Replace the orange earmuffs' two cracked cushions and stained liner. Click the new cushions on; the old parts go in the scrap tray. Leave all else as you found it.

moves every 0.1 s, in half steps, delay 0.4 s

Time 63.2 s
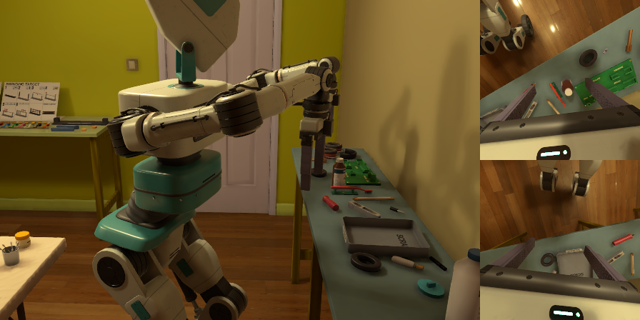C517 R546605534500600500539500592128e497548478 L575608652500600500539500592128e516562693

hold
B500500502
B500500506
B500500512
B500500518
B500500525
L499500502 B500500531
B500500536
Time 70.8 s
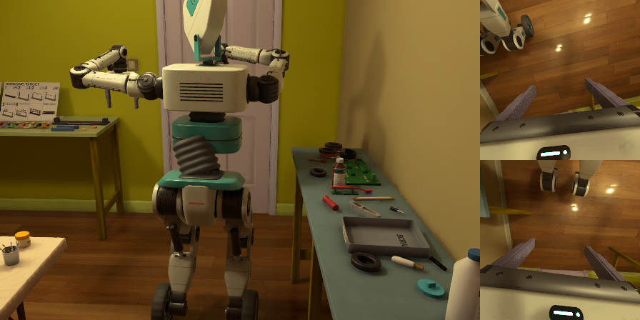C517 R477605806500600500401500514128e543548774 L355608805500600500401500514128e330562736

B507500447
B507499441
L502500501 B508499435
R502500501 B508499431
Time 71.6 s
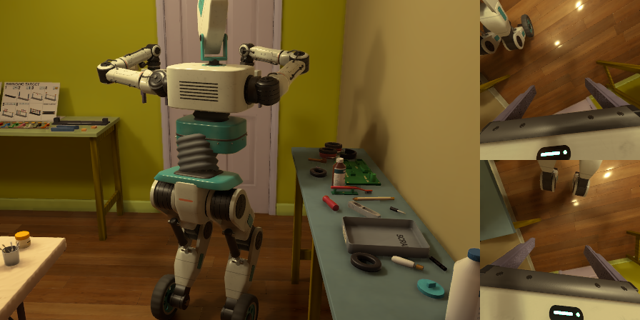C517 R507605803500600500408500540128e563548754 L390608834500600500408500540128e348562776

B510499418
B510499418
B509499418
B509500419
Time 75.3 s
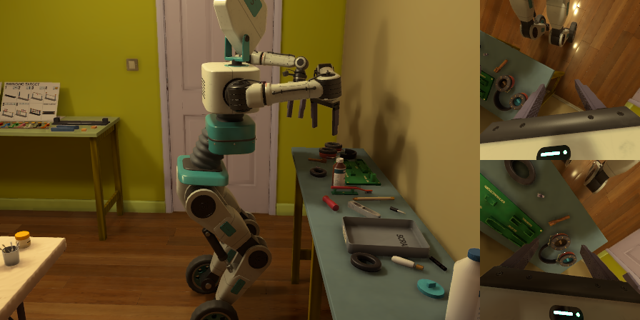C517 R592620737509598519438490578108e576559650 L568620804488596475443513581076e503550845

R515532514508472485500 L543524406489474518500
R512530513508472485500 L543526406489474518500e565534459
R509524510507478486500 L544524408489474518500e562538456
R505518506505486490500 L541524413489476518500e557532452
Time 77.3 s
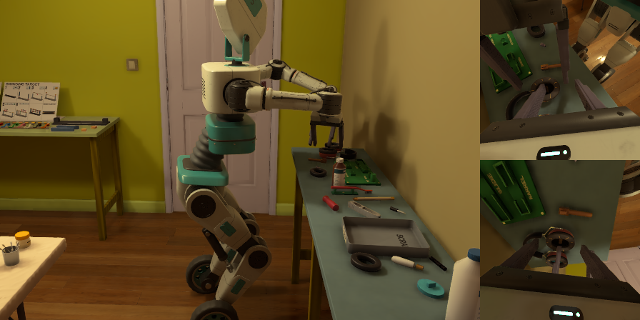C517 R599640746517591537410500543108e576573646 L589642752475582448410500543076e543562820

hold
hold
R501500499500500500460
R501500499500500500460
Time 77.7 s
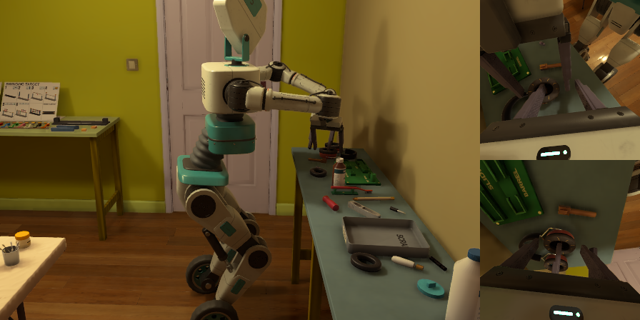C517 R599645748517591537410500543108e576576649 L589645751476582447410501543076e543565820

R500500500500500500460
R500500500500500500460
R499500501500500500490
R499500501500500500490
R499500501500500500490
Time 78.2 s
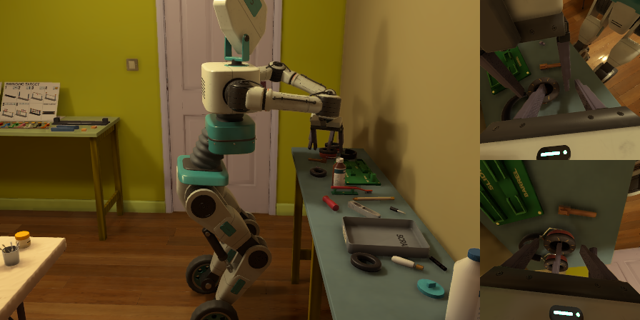C517 R599645748518591537410500543096e576576649 L589645751476582447410502543076e543565820

R500500500500500500482
R500500500
hold
hold
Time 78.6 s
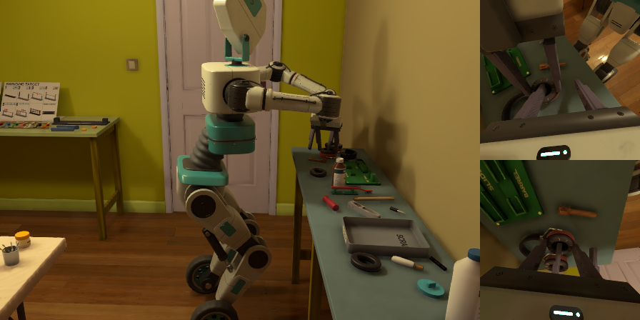C517 R599645748518591537410500543071e576576649 L589645750476582447410501543076e543565820

R500494500 L497514503
R500486500 L497518503
R501480501
R501486501
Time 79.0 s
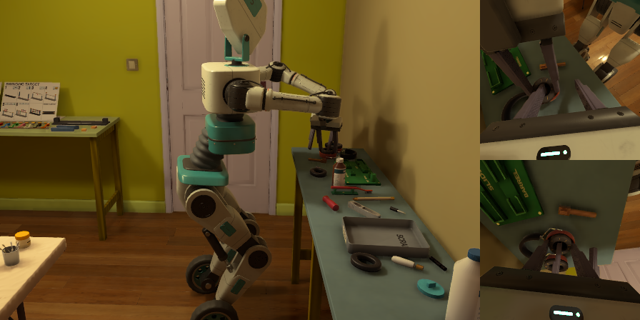C517 R599645747518591537410500543057e576576649 L589645750476582447410501543076e543565820

hold
hold
R501486501
hold
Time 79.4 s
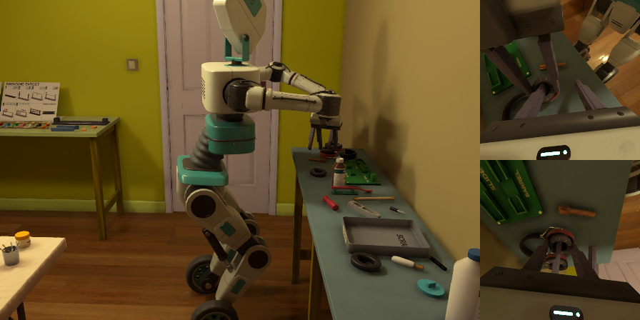C517 R599644747517592536410500543057e576575649 L589646750477581447410502543076e543565820

L498514507
L505494517
L511470530
R500492497 L519438545
R498498491 L528416556
R499480490 L529422557e493464504
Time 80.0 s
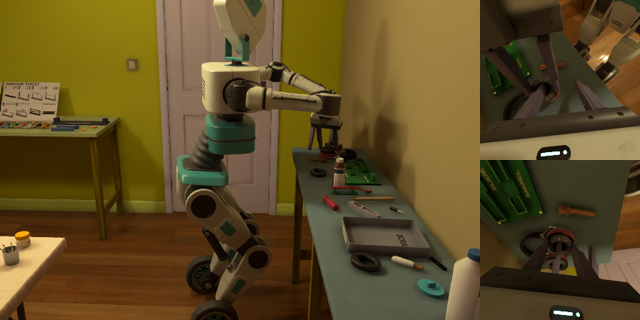C517 R599643747517592536410500543057e576575649 L589645750477581447410503544076e543565820

R502448496 L524448548
R501420492500504503500 L529490560
R500402484498506504500 L534524571
R501398467497510505500 L529536563
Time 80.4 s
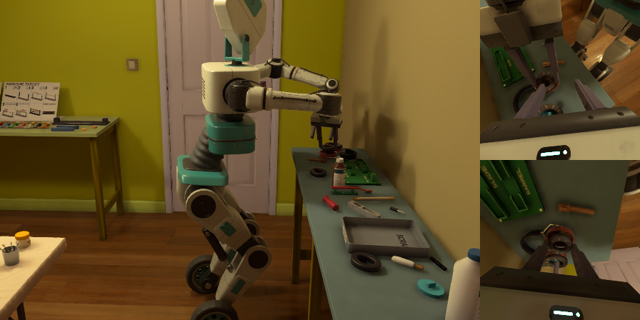C517 R599641748518591537410500543057e577574649 L593632760476582448410501543076e541561821

R499404450498518507500 L521532545
R499422429496526511500 L510518523
R499442415495530512500
R499464408495532512500 L501502501
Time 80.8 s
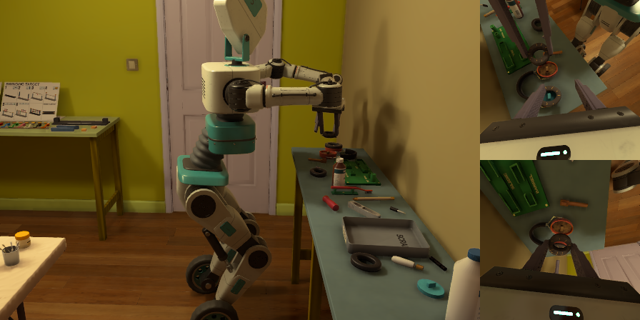C517 R599622745517592536411499546057e577566647 L599631773475582448410500543076e543561820

R499482405493534514500
R500494404493536514500e477488438
R499498405494536511500 L500500500
R497498403494536511500
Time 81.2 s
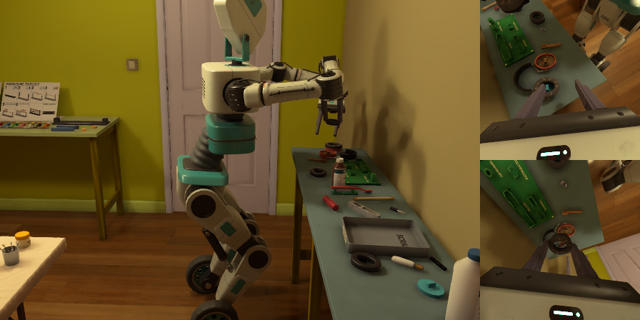C517 R599606729517594530422494563057e574557637 L601634777475582448410500543076e544565818

R499496405494536511500
R499496405492536509500
R499498405492536509500
R497498403494536508500
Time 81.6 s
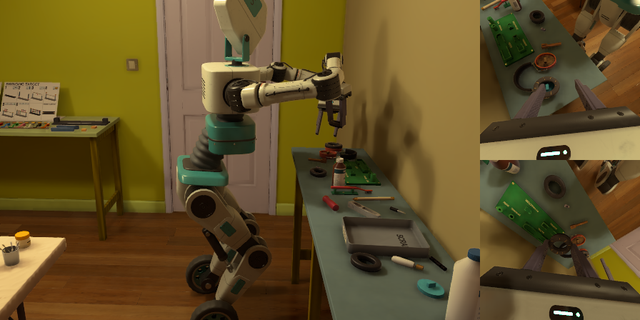C517 R599605708516596522443491581057e569554623 L601634777475582448410500543076e544565818

R497496403493536507500e462496451
R499496405493536507500e460498452
R499496405493536507500e463502458
R499496405493536504500e463506461
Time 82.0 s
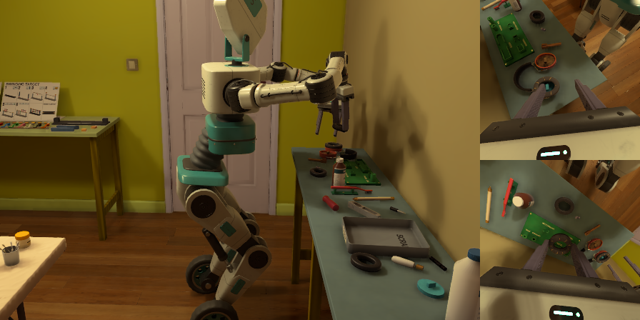C517 R598604687514598514468491594057e562555611 L601634777476582448410500543076e544565818

R499496405491536502500e461506462
R499496405491536502500e462506467
R499496405491536502500e461504468
R499496405491536502500
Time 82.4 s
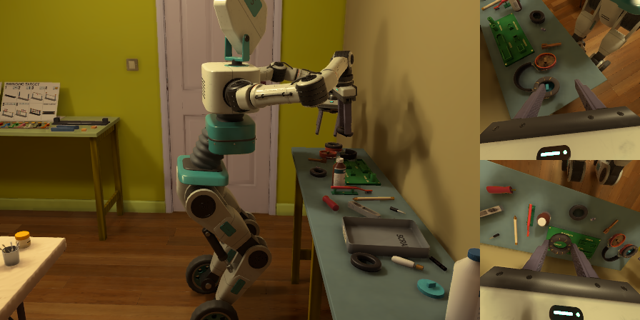C517 R598603666512599506495495600057e554555600 L601634777475582448410500543076e544565818

R499496405493536501500
R499496405492536499500
R497494403490536498500
R499494405490538498500
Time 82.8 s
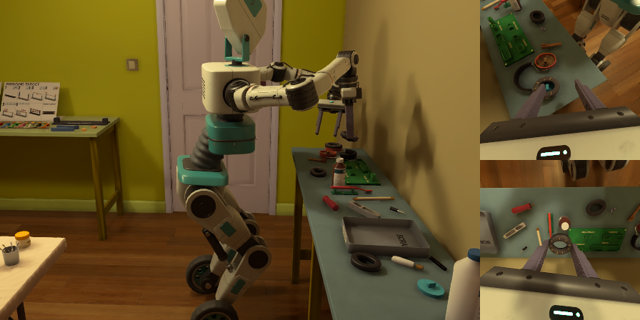C517 R597602645511599497523500597057e545556592 L601634777475582448410500543076e544565818

R499496405492538497500
R499496405492536497500
R499496405490536495500
R499494405490536495500
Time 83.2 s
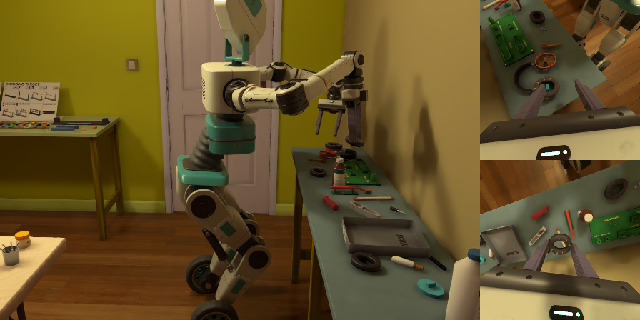C517 R597601624509599489549506587057e537559587 L601634777476582448410500543076e544565818

R499494405490534495500
R497496403489534494500
R499496405491536492500
R499496405489536491500
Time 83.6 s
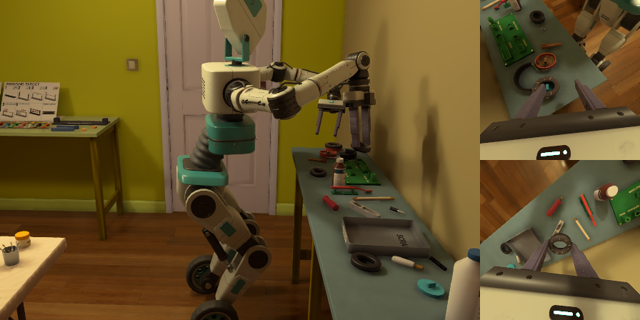C517 R597600603508598480571508570057e530561583 L601634777476582448410500543076e544565818

R499500405489534491500
R499514405489534491500
R499534408491534490500
R499562421491528490500
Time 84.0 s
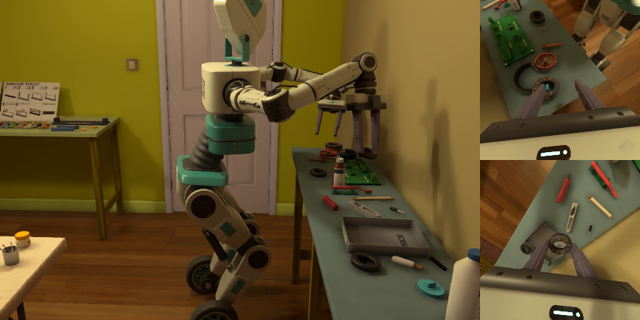C517 R596599582506596473588508547057e526563581 L601634777476582448410500543076e544565818

R498584435492522491500
R500596452493516493500
R501602467496512496500
R500606479497508497500
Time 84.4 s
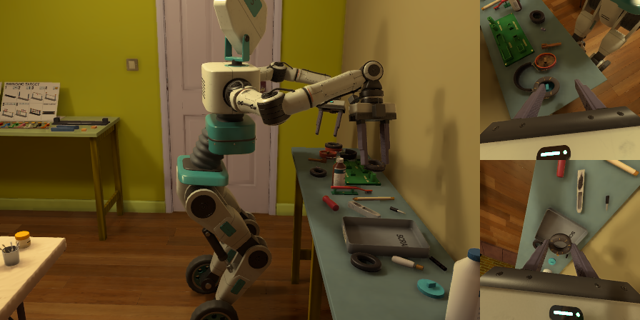C517 R596604561504593465597504522057e523565580 L601634777476582448410500543076e544565818

R501608486500504497500
R500600494500502497500
R500586500
R500562500
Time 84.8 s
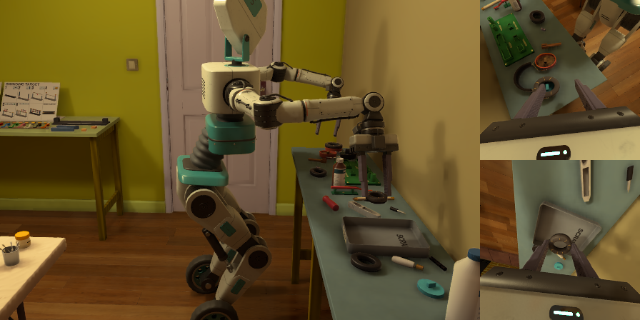C517 R596626551503592460599501511057e519568579 L601634777476582448410500543076e544565818

R500536500
R500516500
hold
hold
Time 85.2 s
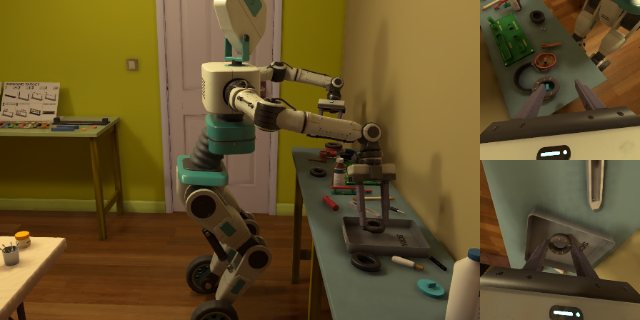C517 R596647550503591460600500509057e520570579 L601634777476582448410500543076e544565818

hold
R500502500500500500540
R500502500500500500540
R500502500500500500540
R500502500500500500540
R500500500500500500529
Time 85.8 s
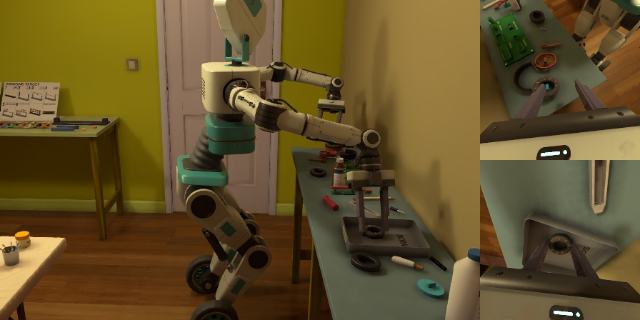C517 R596649550504591460600500509057e520570579 L601634778476582448410500543076e544565818

hold
hold
hold
R500486500
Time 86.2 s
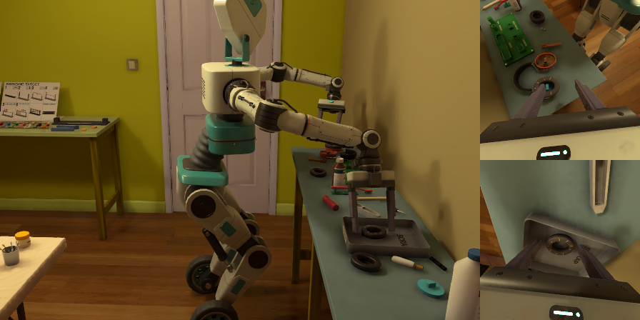C517 R596650550503591459600500509107e520570579 L601634777475582448410500543076e544565818

R501462499
R501434501
R500410503
R499396508501502499500
R500392516
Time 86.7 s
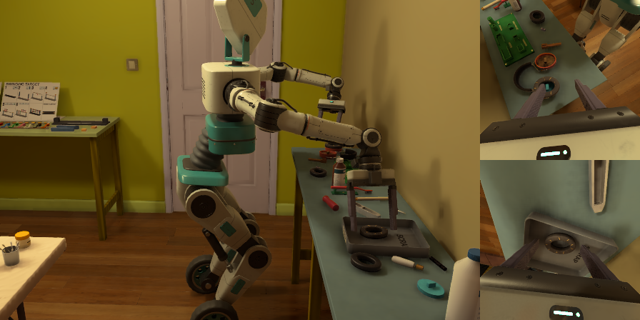C517 R596649550503591460600500509108e520570579 L601634777475582448410500543076e544565818

R501394526503502500500
R502398536504502499500
R504406553504502499500
R504420571507504499500
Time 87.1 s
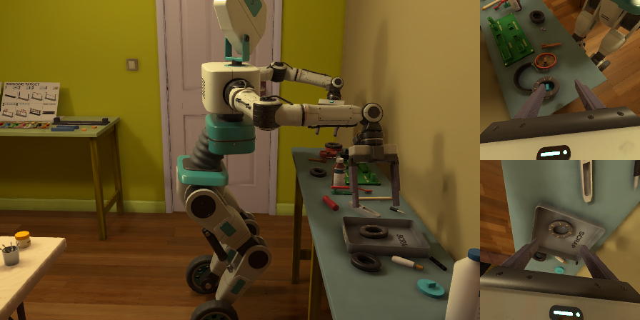C517 R596630551504592460600499509108e518569579 L601634777475582448410500543076e544565818

R506442588509506498500
R507468601510508496500
R507490611513508497500
R507506614513506497500e523488511
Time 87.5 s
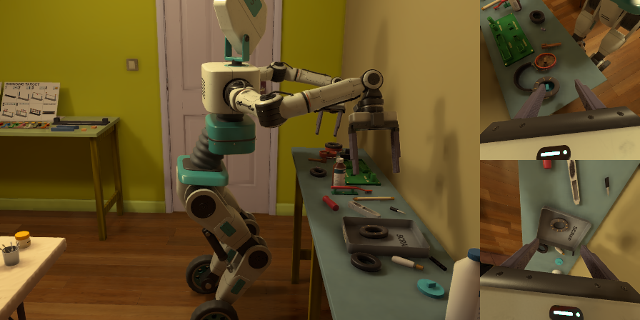C517 R596606561505593463600498507108e521567579 L601634777475582448410500543076e544565818

R506516615513506497500
R506518615514508495500
R509518615516508497500
R507516614516508497500
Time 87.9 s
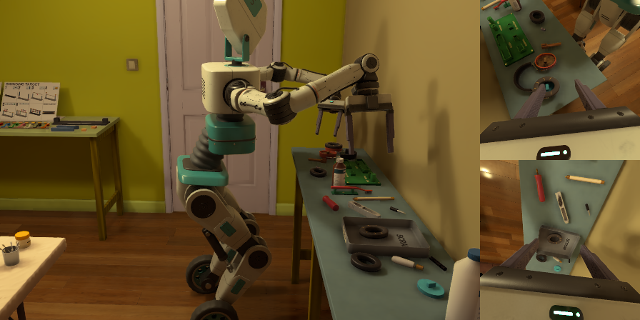C517 R598600583506595471600494501108e527565582 L601634777475582448410500543076e544565818

R506516615514506498500
R507516614514506498500
R509516615514508495500
R507516614514508495500e542496529
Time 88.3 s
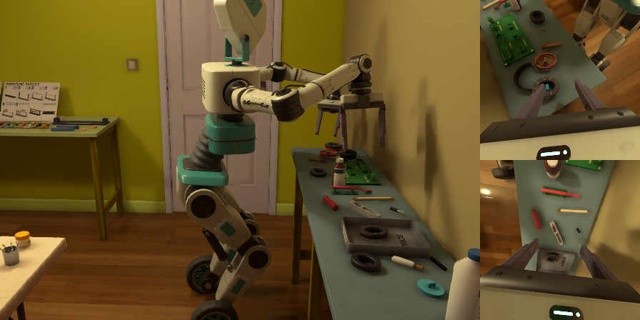C517 R599603608508598479599491495108e533563584 L601634777475582448410500543076e544565818

R506514615514506498500e542490532
R507514614514506498500e547498538
R507514614514508498500e547502541
R507516614514508498500
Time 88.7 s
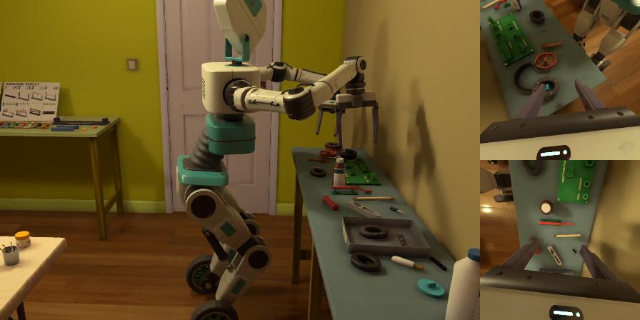C517 R601606630509599487599490490108e543563590 L601634777475582448410500543076e544565818

R507514614513506497500
R507514614514506498500
R506514612516508497500
R506514612516508497500
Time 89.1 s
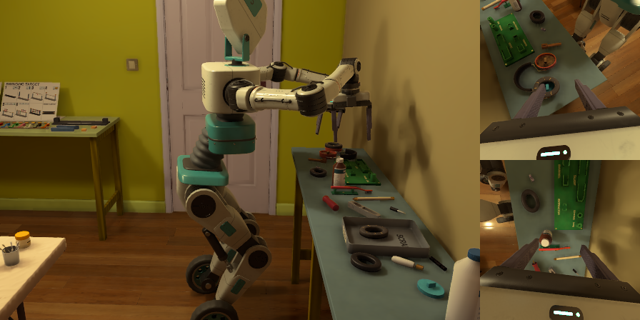C517 R602610659510599498598490482108e553562599 L601634777476582448410500543076e544565818

R507512614514506498500
R507512614514506498500
R507514614514506498500e530502567
R507514614514506498500
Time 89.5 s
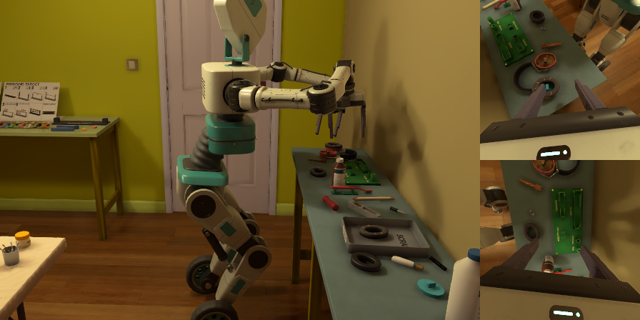C517 R603613684512599507596490475108e564563611 L601634777475582448410500543076e544565818

R507512614514508498500
R506512612514508498500
R506514612514506498500
R507514614514506498500
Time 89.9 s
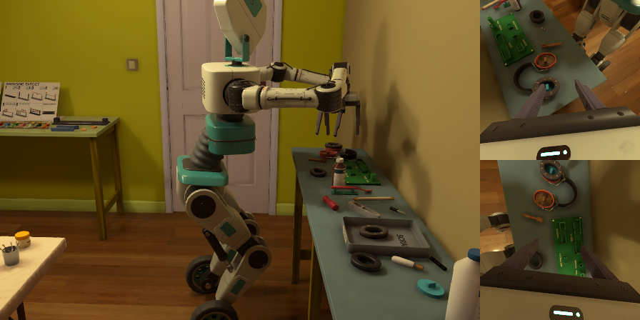C517 R605615706513598515595492470108e572565626 L601635777476582448410500543076e544565818

R507516614514508498500
R507522611514508498500
R508534605513506499500
R507548598513504499500
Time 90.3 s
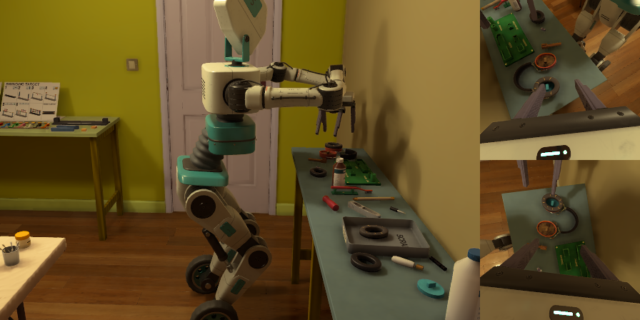C517 R606619734515596525593495464108e576567643 L601634777475582448410500543076e544565818

R505554575510504499500
R505554541507502499500
R503542516
R503520503
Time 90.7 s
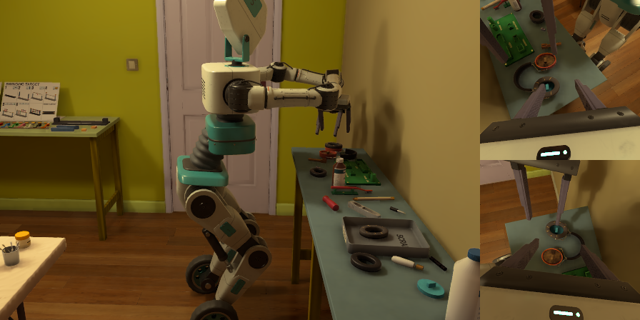C517 R608625758516593533591499459108e576570662 L601634777476582448410500543076e544565818

hold
hold
hold
hold
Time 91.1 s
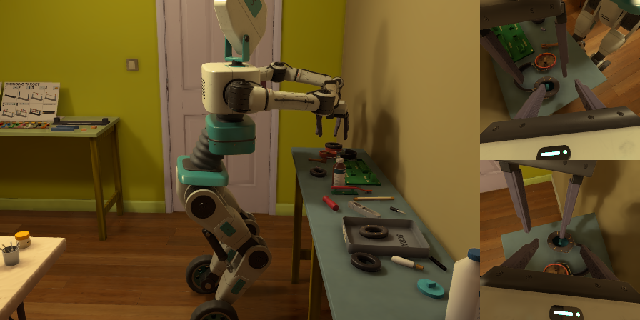C517 R608635766517592537591500457108e575577670 L601634777475582448410500543076e544565818

R504514502500502500500 L498520491
R508530506 L495540483
R508536512500502500500 L493546480
R506532513 L493538483
R505530512 L495530488
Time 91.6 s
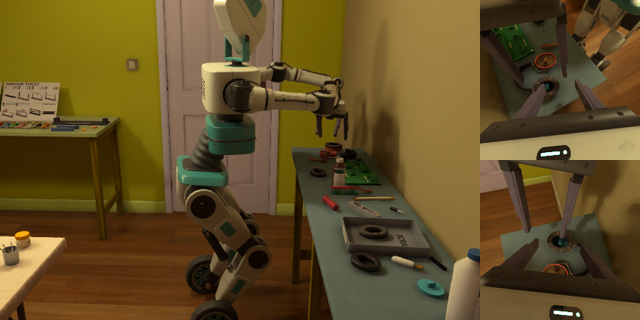C517 R608635767517591537590500457108e575577670 L601635777476582448410500543076e544565818

R505526509 L499522496
R502516506 L500516500
hold
hold
